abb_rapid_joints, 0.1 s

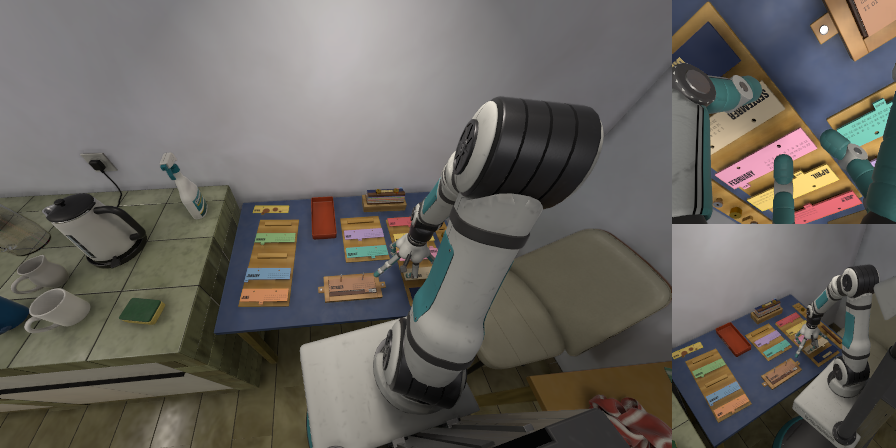R joints 30 16 136 2 28 -23, 371 -173 106, 0 1 -100, 99 -14 0, 64, tips 0 -40 146, 113 -37 129, 23 32 146, -24 32 147, -113 -37 129. Torso joints 702. Base. Camera 16 167 844, 62 -16 -77, -24 -97 0
MoveAbsJ [29.8,16.0,136.5,1.7,27.6,-23.0], vmax, fine, tool0;
g_MoveTo 64.0;
Set_thumb [0.0,-40.4,146.1];
Set_index [112.7,-36.9,129.2];
Set_middle [23.4,31.8,146.2];
Set_ring [-24.0,32.1,146.6];
Set_little [-112.6,-36.6,129.4];
Set_torso [702.5];
Set_base [0.0,0.0,0.0];

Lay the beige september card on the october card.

MoveAbsJ [36.5,19.7,132.1,0.6,28.2,-28.8], vmax, fine, tool0;
g_MoveTo 64.1;
Set_thumb [0.0,-41.0,146.1];
Set_index [112.3,-36.7,129.3];
Set_middle [23.6,31.9,146.1];
Set_ring [-24.0,32.2,146.5];
Set_little [-112.2,-36.4,129.5];
Set_base [-0.1,0.0,0.0];
